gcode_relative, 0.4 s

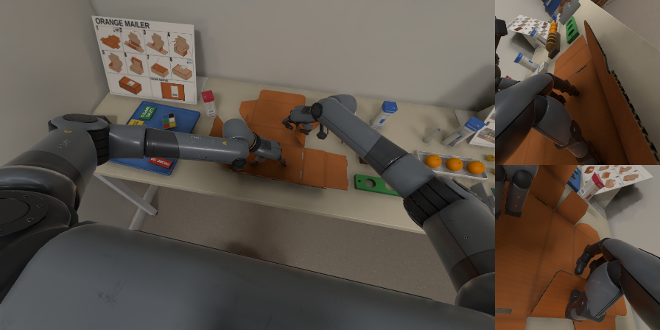R 668 -64 41, 17 -3 -98, 36 93 3, 14, tips 17 24 108, 26 65 109, 6 44 75, -13 41 67. L 510 16 14, 15 -3 -99, -23 97 -6, 75, tips 16 19 118, 29 -103 124, 6 -44 75, -13 -40 67. Base. Camera 111 14 673, 49 10 -87, 21 -98 0

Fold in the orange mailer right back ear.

T1 G91 G1 X2.9 Y-18.5 Z4.7 A-5.6 B-3.4 C7.9 S4.2
T1 M100 (thumb) 0.1 4.7 0.1
T1 M100 (index) 0.4 -6.3 0.1
T2 G91 G1 X0.0 Y0.0 Z0.0 A0.0 B0.0 C0.0 S60.6
